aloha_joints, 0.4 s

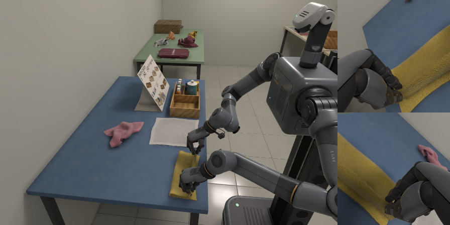R joints 37 26 -71 113 5 -89 81, 467 53 52, 2 1 -100, 100 5 2, 0, tips 17 35 124, 24 52 125, 6 49 124, -14 43 56. L joints -4 68 -27 128 24 -52 50, 486 276 48, 3 -1 -100, -99 11 -3, 0, tips 16 -36 124, 24 -52 125, 6 -51 125, -14 -43 57. Torso joints 660. Base. Camera 500 901 789, 9 -85 -52, -99 -11 -1
[-0.073, 1.179, -0.475, 2.226, 0.426, -0.914, 0.871, 0.00, 0.016, -0.036, 0.124, 0.024, -0.052, 0.125, 0.006, -0.051, 0.125, -0.014, -0.043, 0.057, 0.644, 0.447, -1.244, 1.975, 0.085, -1.559, 1.419, 0.00, 0.017, 0.035, 0.124, 0.024, 0.052, 0.125, 0.006, 0.049, 0.124, -0.014, 0.043, 0.056, 0.660, 0.000, 0.000, 0.000]

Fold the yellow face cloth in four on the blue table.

[-0.004, 1.210, -0.450, 2.231, 0.520, -0.959, 0.850, 0.00, 0.020, -0.067, 0.111, 0.023, -0.034, 0.119, 0.006, -0.040, 0.118, -0.014, -0.043, 0.057, 0.681, 0.444, -1.185, 1.981, 0.140, -1.589, 1.373, 0.00, 0.020, 0.065, 0.111, 0.023, 0.034, 0.118, 0.006, 0.037, 0.117, -0.013, 0.042, 0.057, 0.660, 0.000, 0.000, 0.000]
